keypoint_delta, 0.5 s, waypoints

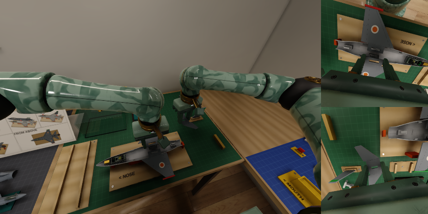R 108 395 342, -1 100 0, -90 -1 -44, 35. L -32 400 225, 0 100 0, -96 0 -27, 49. Base. Camera 1287, 0 68 73, 100 0 0

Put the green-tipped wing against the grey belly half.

R500500500495500498503500502 L501510501506499502496499500 B500500500
